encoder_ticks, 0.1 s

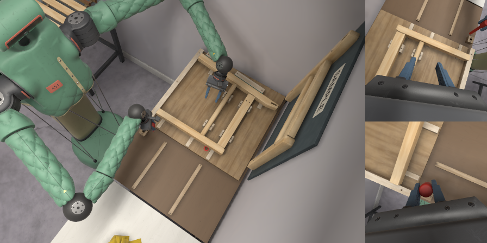R joints 72 18 -97 121 -130 81 68, 541 161 172, 26 20 -94, 62 -79 0, 28. L joints 100 74 -114 102 -61 56 -63, 731 462 277, 12 -53 -84, -98 -21 0, 52. Torso joints 820. Base. Camera 930 -182 1525, -18 32 -93, 81 58 4
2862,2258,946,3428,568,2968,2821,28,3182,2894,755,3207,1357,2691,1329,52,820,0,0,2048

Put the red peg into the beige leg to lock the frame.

2871,2240,959,3358,590,2939,2773,0,3182,2894,755,3209,1357,2691,1329,52,820,0,0,2048
